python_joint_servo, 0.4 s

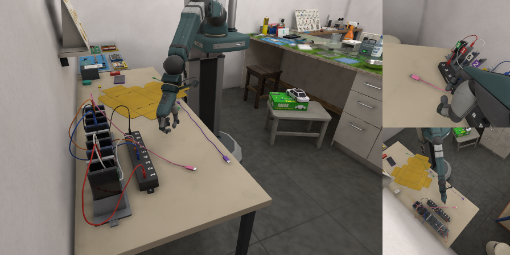R joints 41 72 53 20 19, 647 -476 98, 12 16 -98, 56 -83 -6, 6, tips 17 32 107, 18 63 108, 6 44 74. Torso joints 685. Base. Camera 1361 -693 556, -79 33 -51, 38 92 0
arm.servo_j([0.712, 1.262, 0.917, 0.357, 0.334])
arm.gripper.move(0.006)
arm.move_thumb(0.017, 0.032, 0.107)
arm.move_index(0.018, 0.063, 0.108)
arm.move_middle(0.006, 0.044, 0.074)
torso.move(0.685)
base.move(0.000, 0.000, 0.000)

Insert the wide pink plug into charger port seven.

arm.servo_j([0.714, 1.257, 0.925, 0.353, 0.333])
arm.move_index(0.017, 0.063, 0.108)
arm.move_middle(0.006, 0.044, 0.075)
base.move(0.076, 0.000, 0.000)
